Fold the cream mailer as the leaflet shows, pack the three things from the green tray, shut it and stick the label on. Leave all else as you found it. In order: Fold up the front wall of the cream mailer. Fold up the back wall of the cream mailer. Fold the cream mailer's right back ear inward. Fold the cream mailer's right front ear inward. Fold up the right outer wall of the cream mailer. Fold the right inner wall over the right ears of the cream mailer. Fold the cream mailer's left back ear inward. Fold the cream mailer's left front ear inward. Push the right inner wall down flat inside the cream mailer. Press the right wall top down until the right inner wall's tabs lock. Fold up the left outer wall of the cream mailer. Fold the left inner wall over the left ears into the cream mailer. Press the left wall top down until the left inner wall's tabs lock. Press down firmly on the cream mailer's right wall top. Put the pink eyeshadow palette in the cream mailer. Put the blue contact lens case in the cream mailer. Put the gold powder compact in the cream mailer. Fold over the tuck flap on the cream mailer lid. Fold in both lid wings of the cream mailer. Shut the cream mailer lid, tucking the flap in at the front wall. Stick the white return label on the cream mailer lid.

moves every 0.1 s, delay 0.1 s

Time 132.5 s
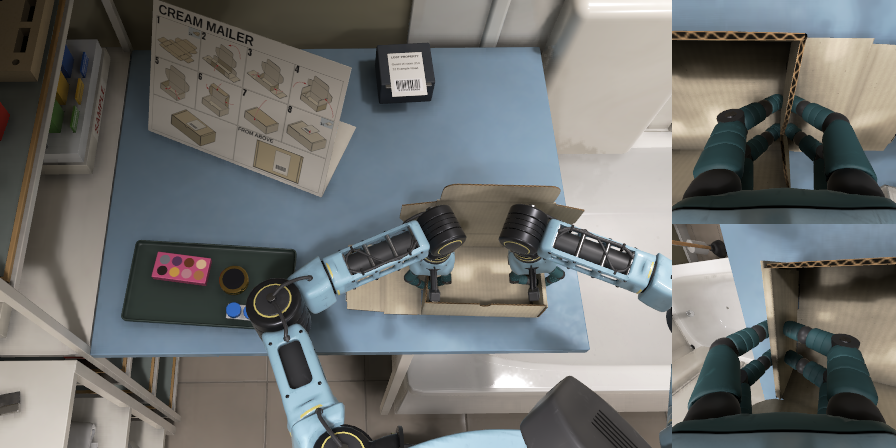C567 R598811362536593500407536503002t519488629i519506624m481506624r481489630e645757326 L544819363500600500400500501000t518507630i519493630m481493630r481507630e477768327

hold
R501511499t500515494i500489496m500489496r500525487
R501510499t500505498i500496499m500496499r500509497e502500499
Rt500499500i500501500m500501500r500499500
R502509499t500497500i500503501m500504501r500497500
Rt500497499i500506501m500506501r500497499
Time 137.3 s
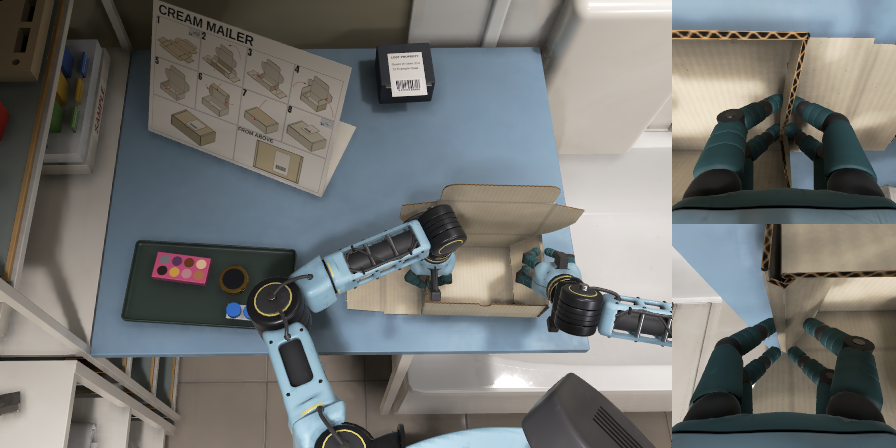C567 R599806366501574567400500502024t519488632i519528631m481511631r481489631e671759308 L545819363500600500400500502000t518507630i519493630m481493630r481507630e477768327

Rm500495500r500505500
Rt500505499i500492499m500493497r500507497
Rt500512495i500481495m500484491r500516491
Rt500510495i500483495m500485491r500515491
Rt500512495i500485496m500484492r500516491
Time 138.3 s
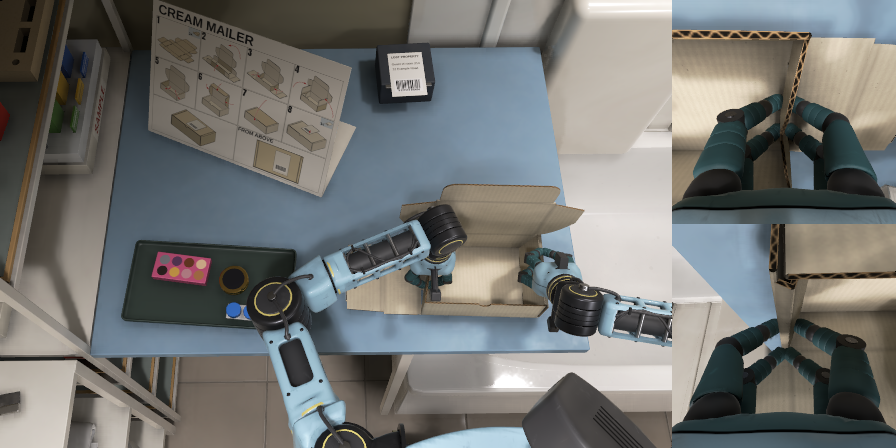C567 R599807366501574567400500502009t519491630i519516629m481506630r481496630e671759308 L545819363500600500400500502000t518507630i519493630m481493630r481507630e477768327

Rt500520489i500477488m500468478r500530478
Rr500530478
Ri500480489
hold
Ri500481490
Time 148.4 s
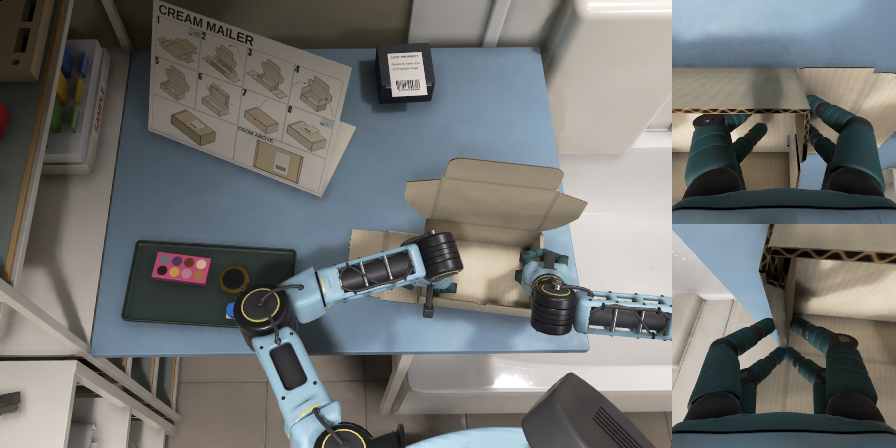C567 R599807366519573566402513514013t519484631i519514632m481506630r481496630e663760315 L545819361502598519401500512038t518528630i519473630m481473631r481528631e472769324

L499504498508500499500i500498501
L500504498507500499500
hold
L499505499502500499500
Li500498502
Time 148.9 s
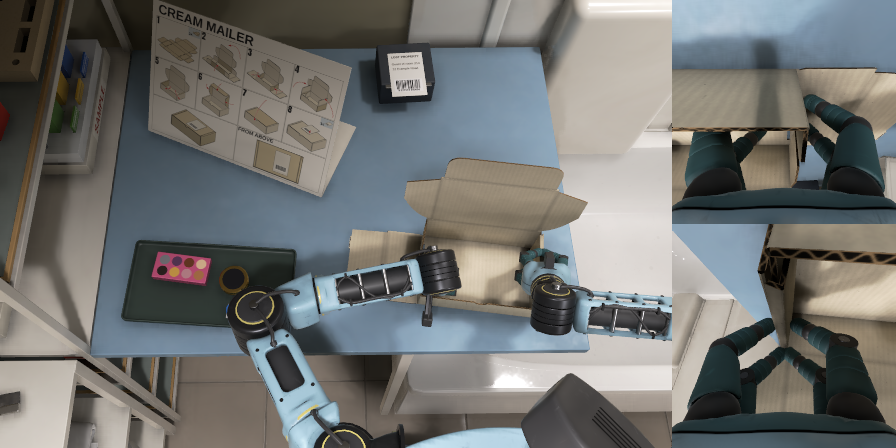C567 R599807366519573566402513514013t519484631i519514632m481506630r481496630e663761315 L545819361503596529401500513038t519528631i519473630m481473631r481528631e470768323

hold
hold
R500499499500499507500e509497493 L499506500496500501500i500497501
R501499498501499513500 L499506501492500501500
R502499498501499512500 L500507502489499502500
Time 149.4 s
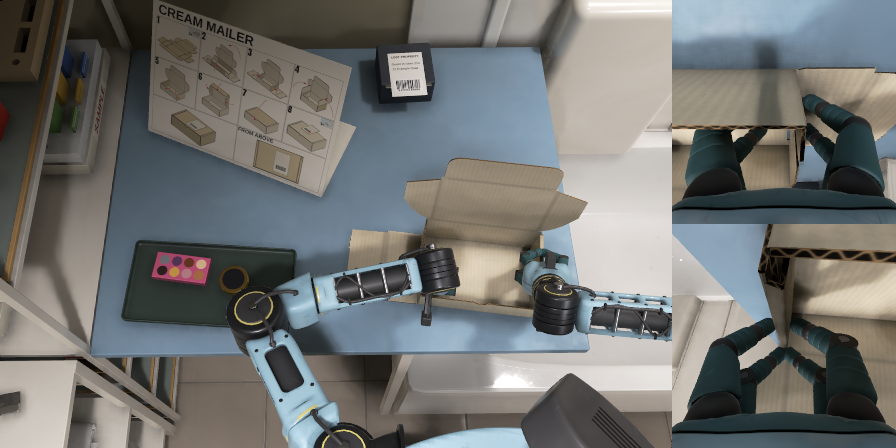C567 R599807366515574566401509513013t519485631i519514632m481506630r481496630e664760315 L544819361504596527401500513038t519527631i519473631m481473631r481528631e469768323

R502500498501499507500 L500507501489499502500t500502501
R501502499 L500506501491500502500
R500505500 L499506500493500501500i500497501
R500507499
R500508499 Li500497501
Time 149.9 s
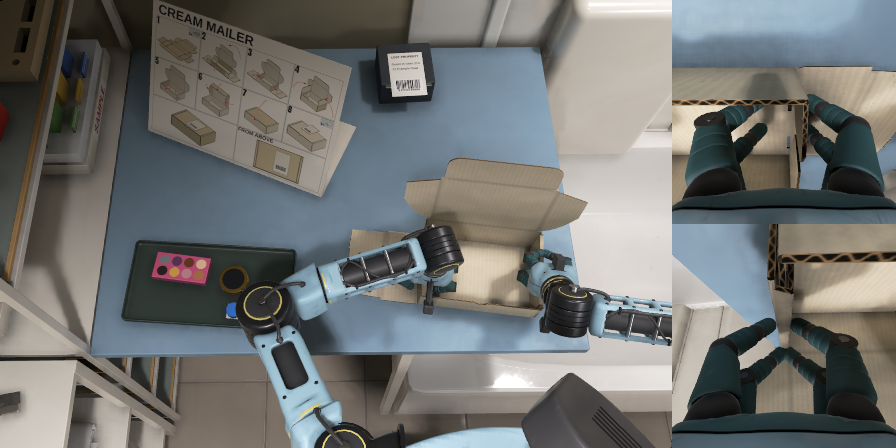C567 R599807366508574567401500512013t519485631i519514632m481506630r481496630e668760311 L544820362502599513401500513038t518527631i519473631m481473631r481528631e473768325

R500508499 Li500497501
R500508500
R500508500
Lt501503500
hold
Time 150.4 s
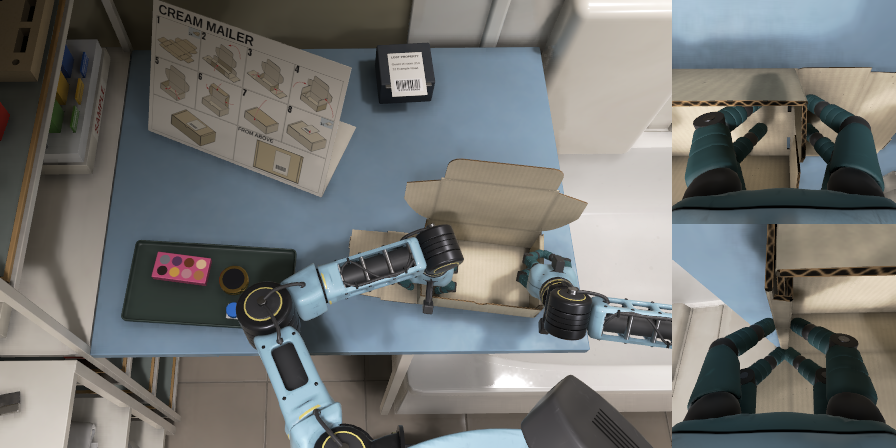C567 R599808366508573568401500513013t519485631i519514632m481506630r481496630e668761311 L544819362502599512401500513040t518527631i519471631m481473631r481528631e473768325

hold
R500509500
R500510500
R500512500 Li500499500
R501513500
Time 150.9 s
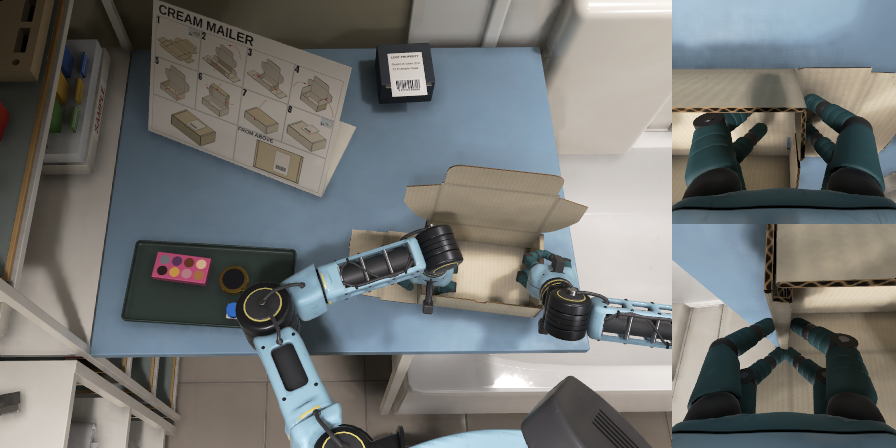C567 R599808366508573568401500513013t519485631i519514632m481505630r481496630e668761311 L544820362502599512401501513040t519528631i519472631m481473631r481528631e473768325

hold
hold
R500509500t500497500i500504499m500485491r500514490
R500505500t500493500i500508499m500519501r500480501 Lt500502501
R501501500m500520501 Li500500501
R501497499i500505500m500522502r500479502
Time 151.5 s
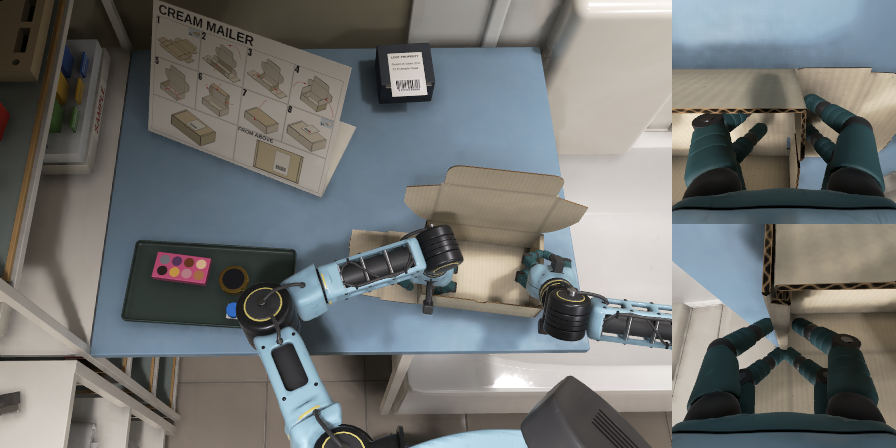C567 R599808366508573568401500512019t519482631i519517631m481507629r481495629e668761311 L544820362502599512401500513041t519528631i519471631m481473631r481528631e473768325

R500491499m500511500r500486501
R499490499m500502500r500495500 Lt499501501
R499490500m500498500r500500501
R499491500r500502500
R500493500r500502500
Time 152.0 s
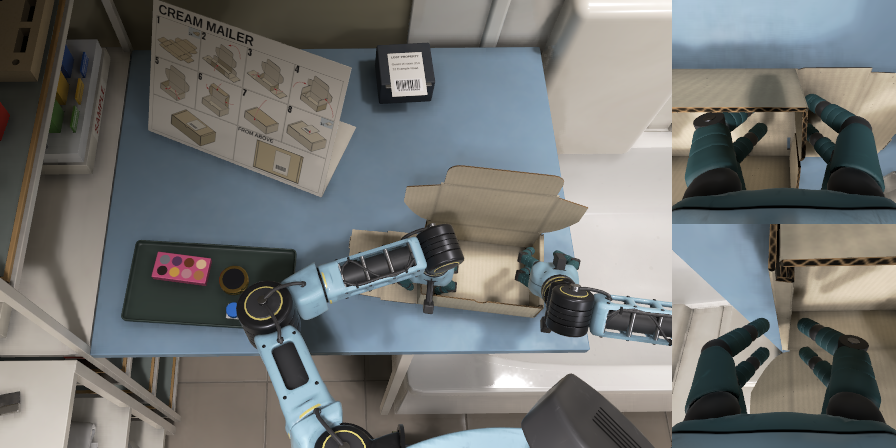C567 R599806365508574567401500512028t519478631i519522631m481525631r481475631e669760311 L544820362502599512401500513040t519528631i519472631m481473631r481528631e473768325

Rm500499500
Rm500499500r500501500 Lt499501500
Rm500499500r500501500 Li500501500
hold
hold
Lt500500501
R499501500 Lt500499500
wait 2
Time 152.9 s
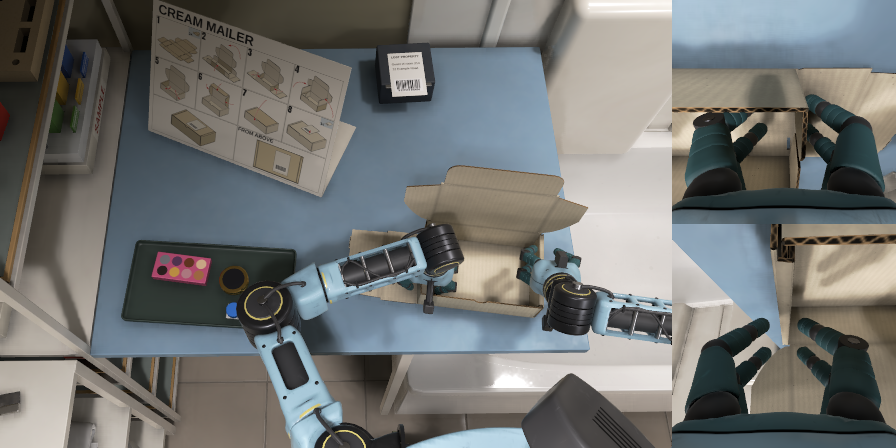C567 R599804366508574567401500512028t519478631i519522631m481523631r481477631e669759311 L544820362502599512401500512040t518528631i519472631m481473631r481528631e473768325

R499500500
hold
hold
R499490500 L499500499t500497499i500505499m500504499r500496499
R499480499 L499493499t500492498i500512497m500511498r500488497
R499472499 L499480500t500488497i500519495m500518496r500482495
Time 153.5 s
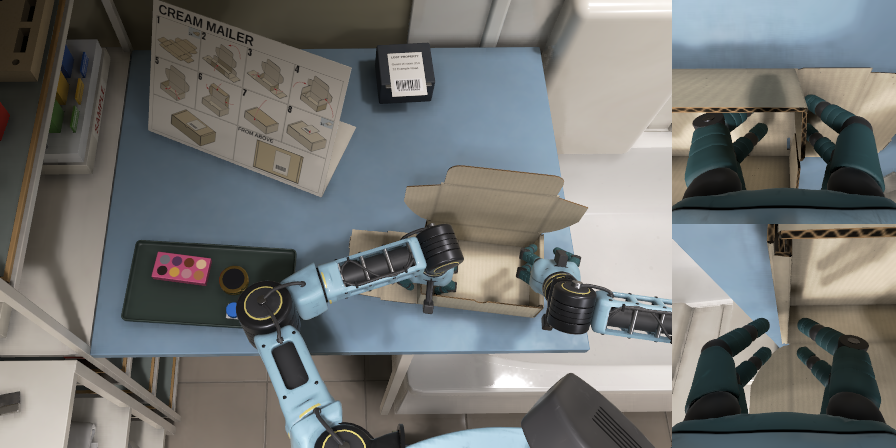C567 R599802366508574566401500512028t519478631i519522631m481523631r481477631e668759311 L544820362502599512401500513037t518527631i519473631m481474630r481526631e473768325

R499471498500501500500 L500468499t500502501i500498501m500497501r500503501
R498478495498506502500e496490506 L500465499
R497489492497511505500e492495508 L500468498
R496496493497510505500e493497507 L500478499m500495501
hold
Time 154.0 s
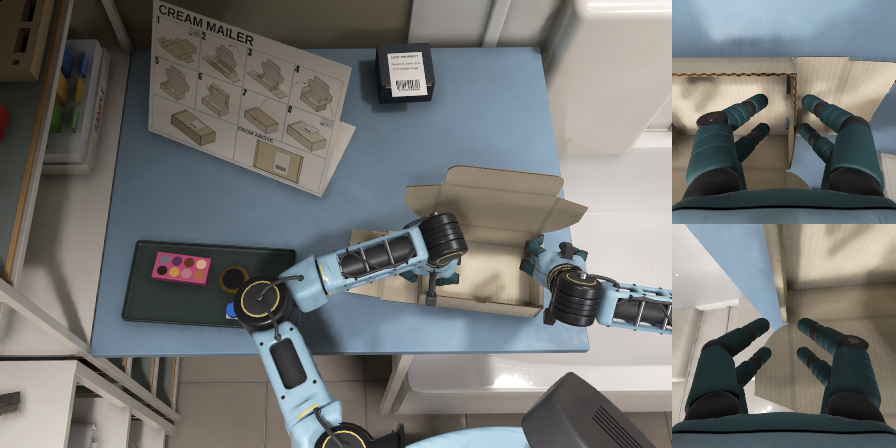C567 R598793364511576564402497520028t519478631i519522631m481523631r481477631e667755313 L544807362502599512401500513035t518526631i519475631m481475631r481525631e473764326

hold
hold
R499499495499505502500 L500491499
R498498492497509504500 L499483499500500499500
R496498490496513506500 L492483499499500495500
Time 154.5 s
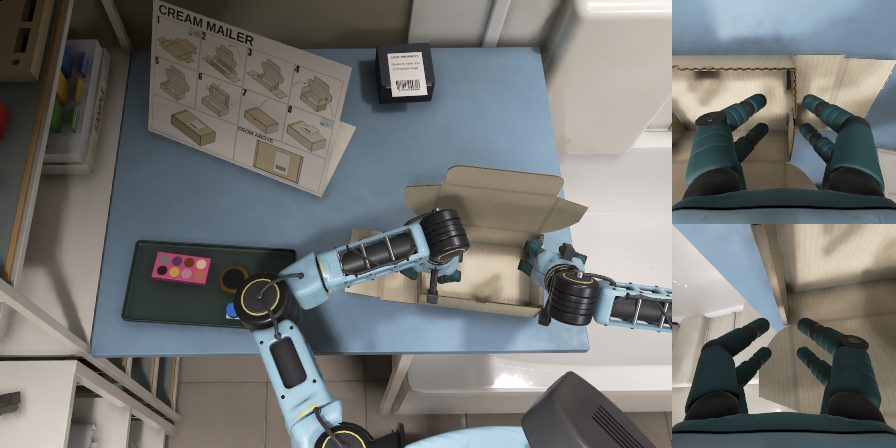C567 R598793363512578562404494526028t519478631i519522631m481523631r481477631e666755314 L544804362502599512401500513037t518527631i519474631m481474631r481526631e473762327

R495498490495515506500 L484489500497500489500
R494498489495516507500 L479493500496501485500
R494498489495516507500 L477495501495501484500
R495499490495516507500e491497507 L477496500495501484500
R496499490495516507500e491489507 L478497500495501484500
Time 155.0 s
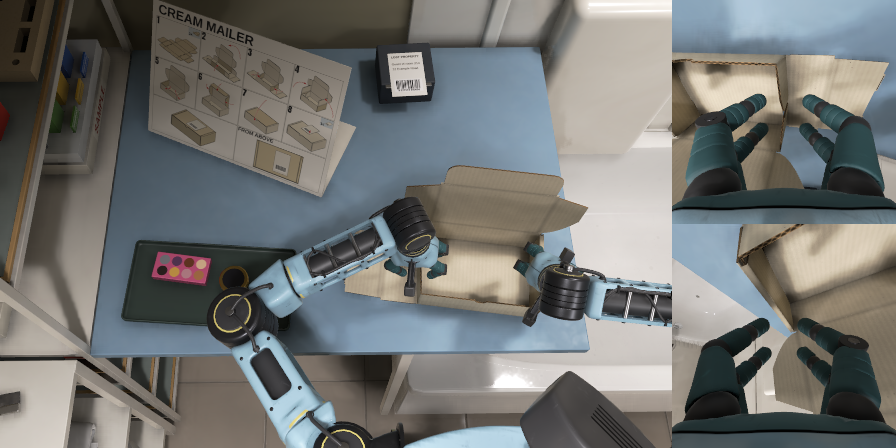C567 R596793358517584552413488548028t519478631i519522631m481523631r481477631e662756317 L537799362520598507403519513037t518527631i519474631m481474631r481526631e464762321

R496499490495516507500e493486506 L479498500495501483500
R495499489495515507500e494485505 L478498500495501483500
R495499490495515507500e494486505 L478499500495501484500
R495499491495516507500e494487504 L478500500496501484500
R495499491495516507500e495486503 L478501500496501484500e489502485
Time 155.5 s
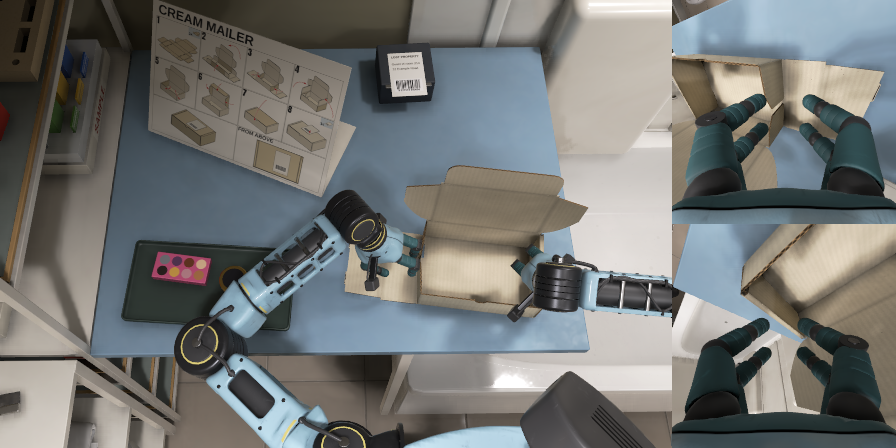C567 R594793354519589541429484568028t519478631i519522631m481523631r481477631e659751320 L528798362544590500411544512037t518527631i519474631m481474631r481526631e452764310

R495499491495516507500e495486503 L478500500496501484500e485500479
R494501492495515507500e495493503 L478501499495501484500
R493501493495515507500e493499504 L478501499496500483500
R492502494495516507500e494503504 L478501499495501483500
R492502494495516507500e495497503 L479501500496501485500
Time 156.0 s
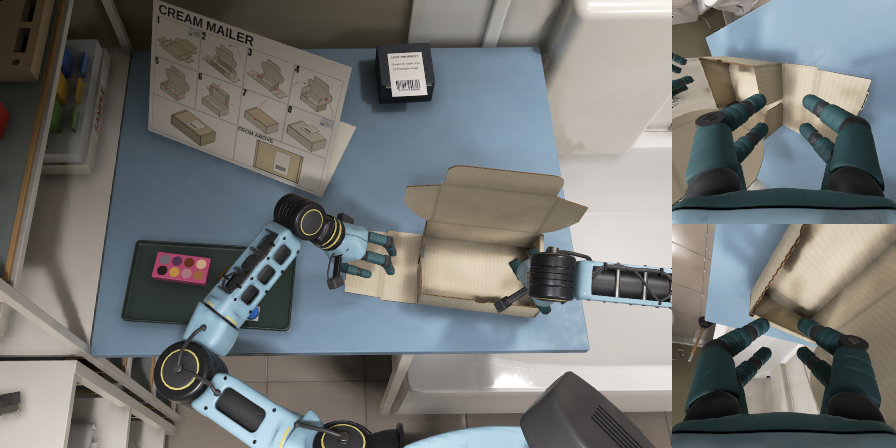C567 R591793351518594529449483585028t519478631i519522631m481523631r481477631e656746321 L519799362565576494425566510037t518527631i519474631m481474631r481526631e445764300

R492502494495516507500e497495502 L486500500497500490500
R492501494496515507500e496496502 L494500499499500495500
R492502493496516508500e498499501
R492502493495515508500
R493502494495516507500 L501499499
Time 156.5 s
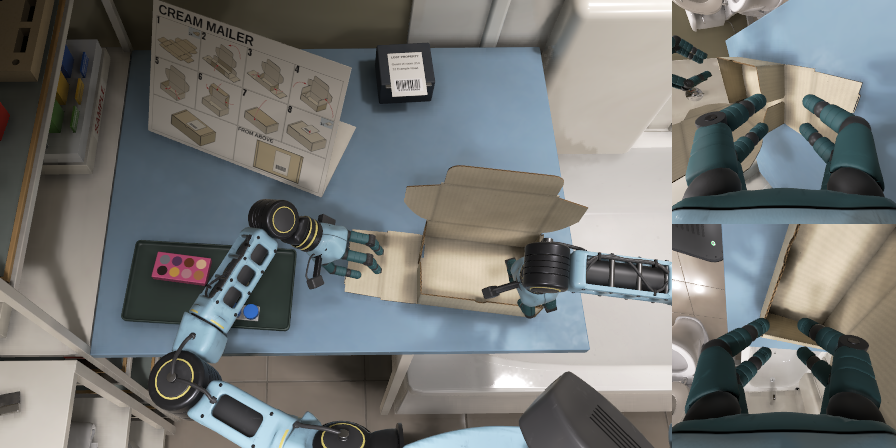C567 R587794348513597518473486595028t519478631i519522631m481523631r481477631e654745322 L514799362574567491434574508037t518527631i519474631m481474631r481526631e443765296

R492502494495515507500
R492502494495516507500
R492504493495516508500
R492512492497517508500
R492520491498516508500
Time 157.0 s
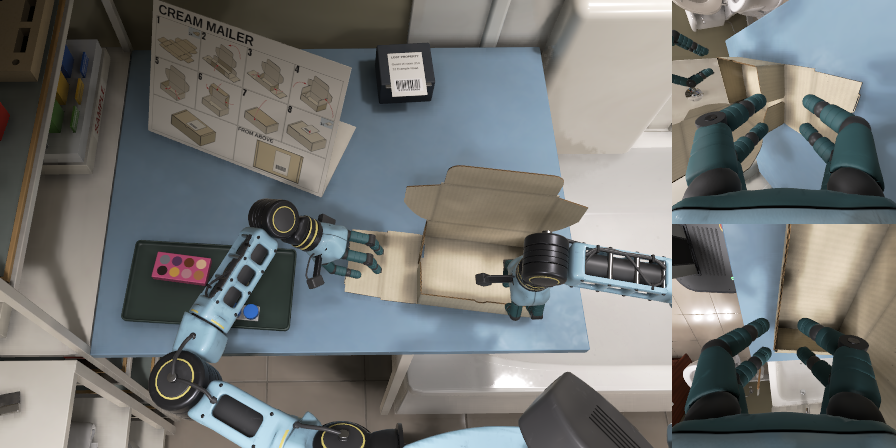C567 R583796345506600508499492600028t519478631i519522631m481523631r481477631e653747323 L514799362574567491434574508037t518527631i519474631m481474631r481526631e443765296

R494517493499512505500
R498509496500506503500
hold
hold
hold
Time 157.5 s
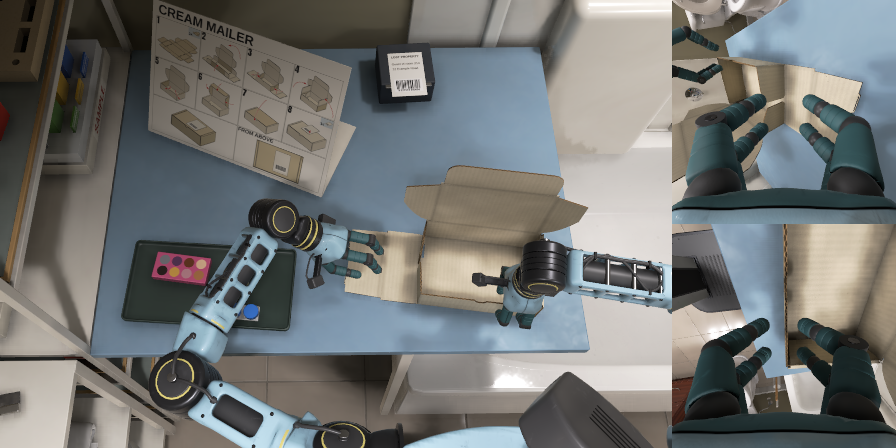C567 R581801344501600507512493599028t519478631i519522631m481523631r481477631e654751322 L514799362574567491434574508037t518527631i519474631m481474631r481526631e443765296

hold
hold
L501499498
R502499498
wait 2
R501500499
hold
R501502500t500504500i500495500m500496500r500505500 L501500498
R501511500 L497503499
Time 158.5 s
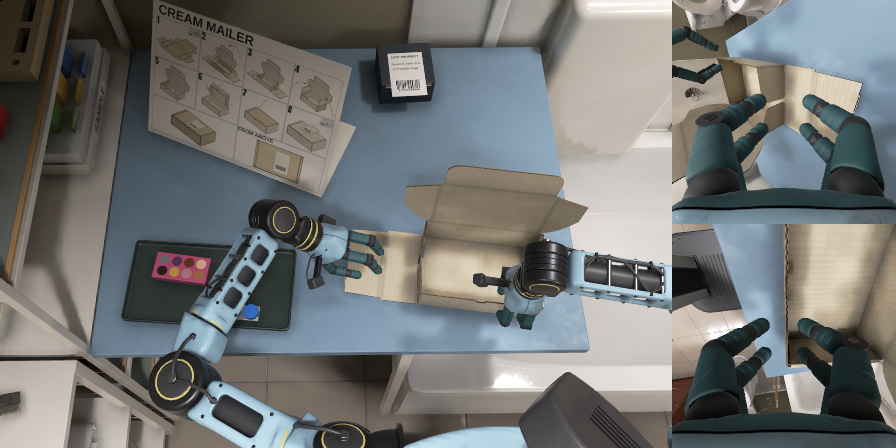C567 R581801343501600507512493599028t519478631i519522631m481523631r481477631e655751322 L514799362574567491434574508037t518527631i519474631m481474631r481526631e443765296

R502522501500499500500t500504500m500496500r500505500 L493506499500500501500
R502528502t500504500i500495500m500496500r500505500 L489509500
R502528501t500504500i500495500m500496500r500505500 L488510500
R502521500500500500500t500504500m500496500r500505500 L488509501500500502500
R501514500t500504500i500495500m500496500r500505500 L489509500
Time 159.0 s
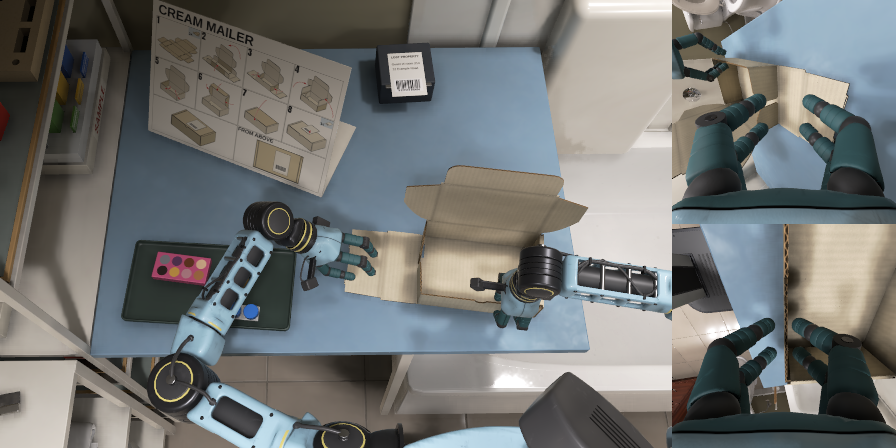C567 R581809344501600506511494599015t519484631i519515631m481517631r481484631e655755322 L511802362573567491433574508037t518527631i519474631m481474631r481526631e443766295

Rt500504500i500495500m500496500r500505500 L489509500
Rt500504500i500495500m500496500r500505500 L488509500
R501500499t500504500i500495500m500496500r500505500 L488509501501500502500
Rt500504500i500495500m500496500r500505500 L488508501
Rt500504500i500500499m500496500r500505500 L491508500
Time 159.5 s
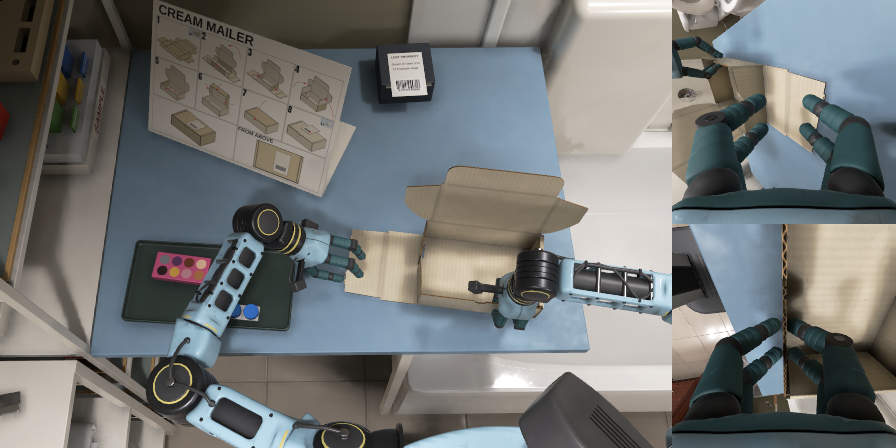C567 R581813345501600506511494599003t519490631i519509631m481512631r481491631e655757322 L505806362572569491432573508037t518527631i519474631m481474631r481526631e443766294

R501500499499500500500t500505500i500500499m500501500r500500499 L495508499500500502500
R501500501497500501500t500504498i500491496m500494497r500508496 L498507499
R501499502493500501500t500511494i500477489m500481490r500520489 L501507499
R501494504490500502500t500518488i500467479m500470481r500530480 L502506499500500501500
R501488505488500502500t500520487i500466477m500470480r500531478 L503506499500500502500
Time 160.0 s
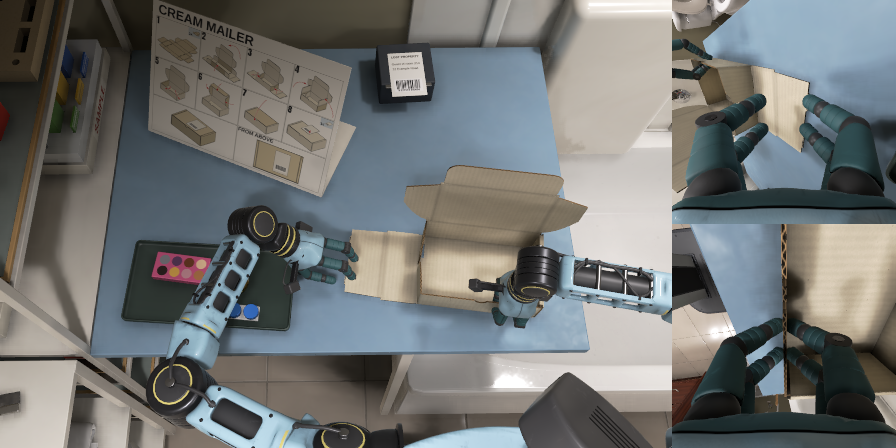C567 R581813345500600503512497599000t519494631i519508631m481508630r481494630e655757322 L503810363570570491430571509037t518527631i519474631m481474631r481526631e443766294

R502483507487500502500i500468478 L502506499
R502481508485500502500t500519488m500471481r500530479e490492506 L502507499501499502500
R502482509485500502500 L502507499
R502484508487500502500 L503506499
R502489505492500501500 L503506498500500501500
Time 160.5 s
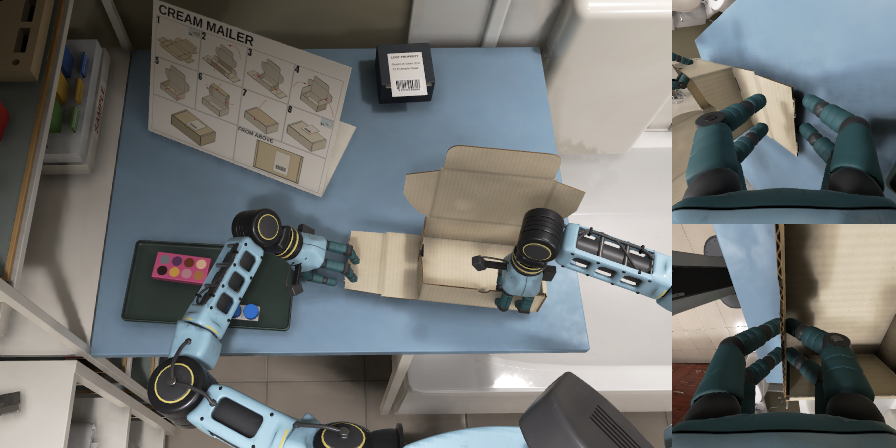C567 R582806348498598481512519598000t519494630i519506630m481507630r481495630e651755324 L503813363569572492428569508037t518527631i519474631m481474631r481526631e443767294

L504506498
L508505497500500501500
R501500499500500501500 L513503497
L517501497
L518500497500500498500
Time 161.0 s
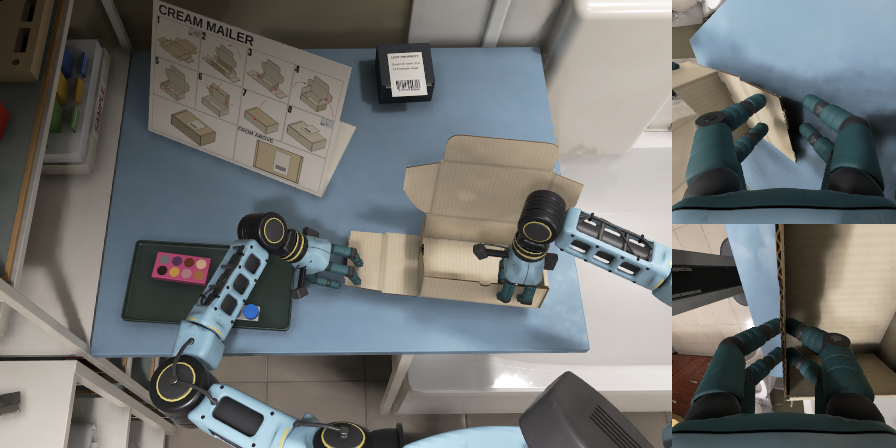C567 R582804349497597474511526596000t519494630i519506630m481507630r481495630e649755324 L506816362568573492428569508037t518527631i519474631m481474631r481526631e443768294

L515500497500500497500
L511498498500500495500
L507494498500500495500
R501500498501500500500 L504488498499500495500
R500504496504500500500 L504482498499500496500
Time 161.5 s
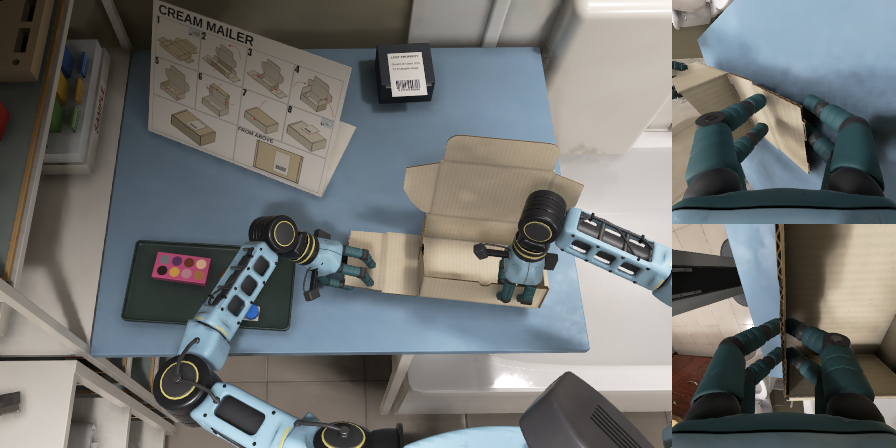C567 R582804349497597474511526596000t519494630i519506630m481507630r481495630e650755324 L512815362572569492431572508037t518527631i519474631m481474631r481526631e444769295

R500509493509500499500 L507475498
R500515490513500498500 L511469498e500491505
R500518488515500498500 L516464497
R500518489515500498500 L522462496r500499500
R499516491513500499500 L527461496
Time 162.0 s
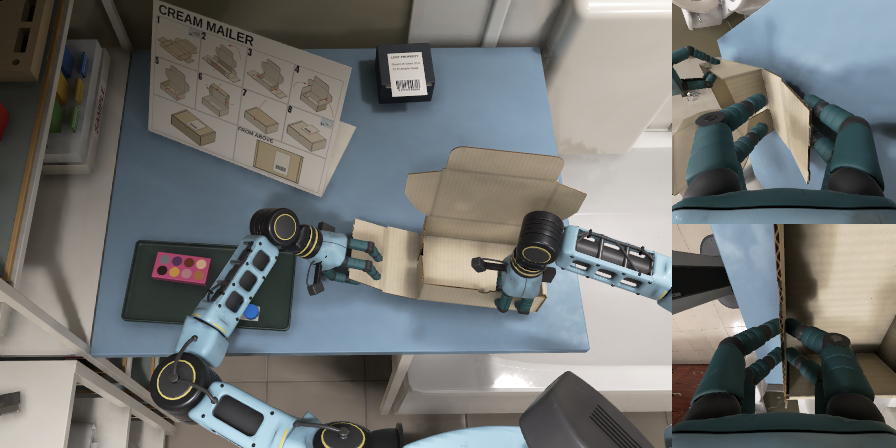C567 R582809347499599488512512599000t519494629i519506630m481507630r481494630e653756323 L515804361574567491434574507037t518527631i519474631m481474631r481528631e444767296

R500512494508500499500 L532464495
R500509497 L536468494t500499500r500497499
R501505499500499499500 L540474494
R501503500498499500500 L541479494
L538485495r500498500
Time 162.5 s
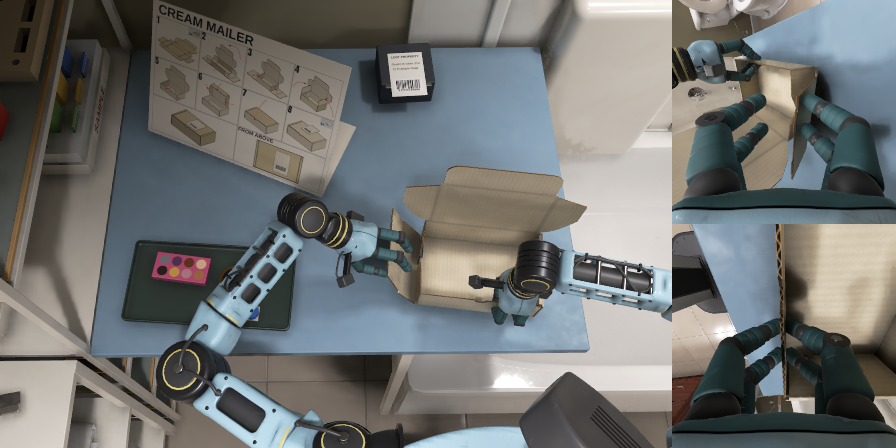C567 R581813345500600500512500599000t519494629i519506630m481507630r481494630e654757322 L529789360574567491433574507037t518527631i519474631m481474631r481527631e447765301

L533490495r500498500
L521495496
L508498498
L488503501
L472507503e489496487
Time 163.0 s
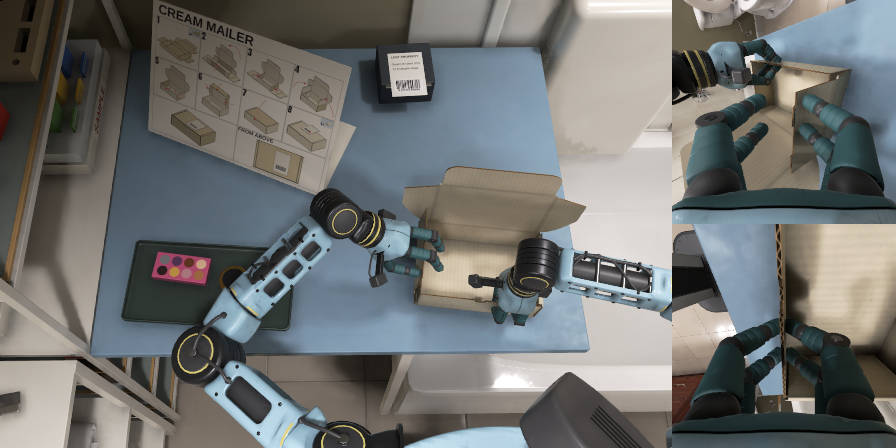C567 R581813345500600499512501599000t519494629i519506630m481507630r481494630e654757322 L541785358574567491433574507037t518527631i519474631m481474631r481526631e451767307

L461514505e485493482
L457519505e486495481
L459521505
L462518504r500501500
L464512504
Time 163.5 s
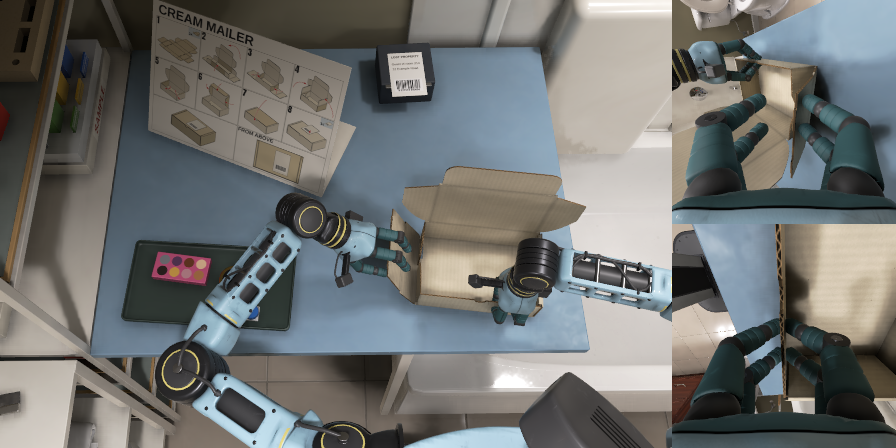C567 R581813345500600499512501599000t519494629i519506630m481507630r481494630e654757322 L525791360574566491434575507037t518527631i519474631m481474631r481525631e445765300

L465506503
L466499504
L470495503
L481495502
L491496500
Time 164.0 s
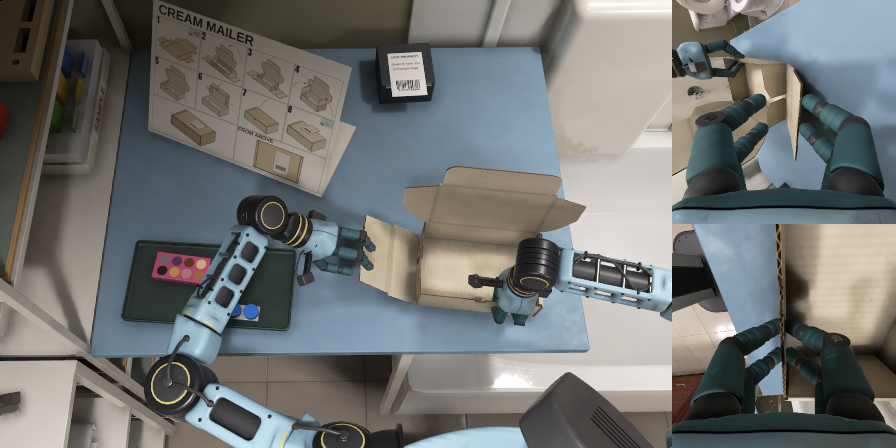C567 R581813345500600499512501599000t519494629i519506630m481507630r481494630e654757322 L509794362574566491434575507037t518527631i519474631m481474631r481526631e442763295

L498498500
hold
hold
hold
hold
L498510506500500497500t500495500i500505500m500505500r500495500
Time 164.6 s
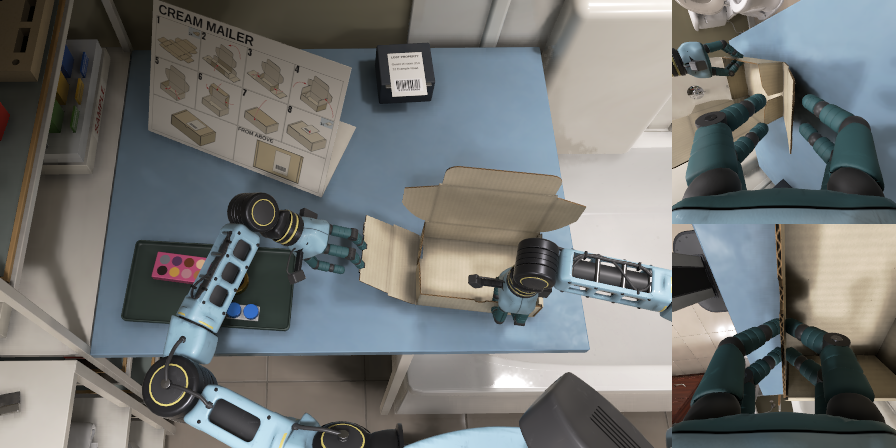C567 R581813345500600499512501599000t519494629i519506630m481507630r481494630e654757322 L506793362574567491434575507037t518527631i519474631m481474631r481526631e442763294

L495521513500500493500
L493529518499500491500t500495500i500505500m500505500
L493530518499499490500t500495500i500505500m500505500r500496500
L495528517499499490500t500495500i500505500m500505500r500496500
L498526514499499490500t500495500i500505500m500505500r500496500
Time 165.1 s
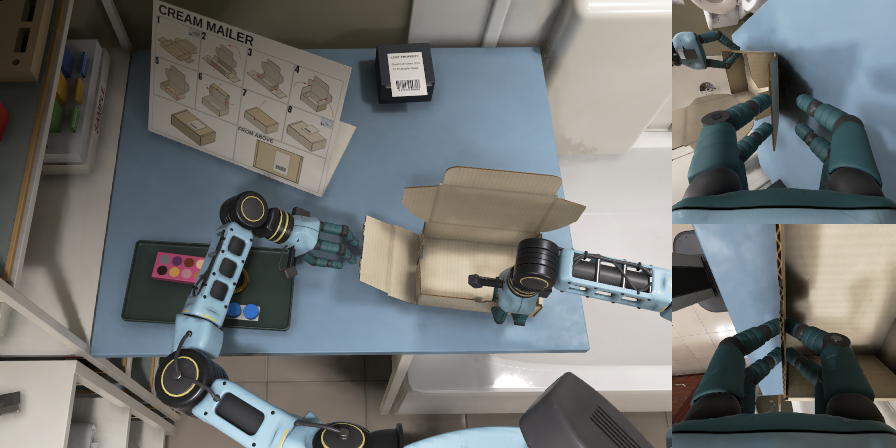C567 R581813345500600499512501599000t519494629i519506630m481507630r481494630e654757322 L504803369581557491443582506023t518520631i519480631m481480631r481520631e445768298

L504520509499499490500t500495500i500505500m500505500r500496500
L510515503499499490500t500495500i500505500m500505500r500496500
L514511499499499489500t500495500i500505500m500505500r500496500e506509503
L516509497499500489500t500495500i500505500m500505500r500496500e507510503
L516506497499500490500t500495500i500505500m500505500r500496500
